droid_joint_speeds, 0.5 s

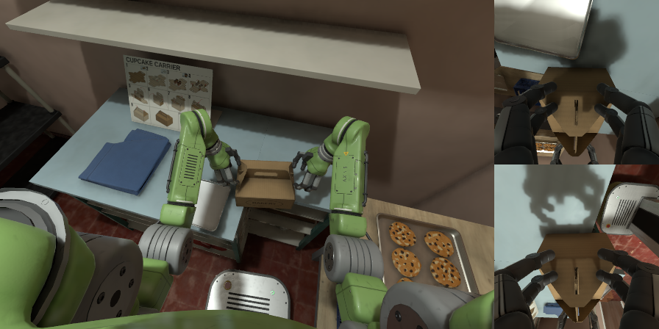R joints 1 -13 67 57 144 145 -57, 491 -123 115, -3 34 -94, -100 -9 0, 60, tips 18 -38 138, 18 38 138, -18 38 138, -18 -38 138. L joints 0 -23 73 62 147 140 -42, 471 114 122, 2 -34 -94, 100 8 0, 60, tips 18 38 147, 18 -38 147, -18 -38 147, -18 38 146. Torso joints 769. Base. Head 8 57. Camera 102 10 763, 54 8 -84, 14 -99 0

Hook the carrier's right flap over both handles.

[-0.04, 0.00, -0.02, 0.03, 0.01, -0.02, 0.06, 0.53, 0.000, 0.000, 0.000, 0.000, 0.000, 0.000, 0.000, 0.000, 0.000, 0.000, -0.001, 0.002, 0.00, 0.00, 0.00, 0.00, 0.00, 0.00, 0.00, 0.52, 0.000, 0.000, 0.000, 0.000, 0.000, 0.000, 0.000, 0.000, 0.000, 0.000, 0.000, 0.000, 0.000, 0.000, 0.000, 0.000, 0.00, 0.00]
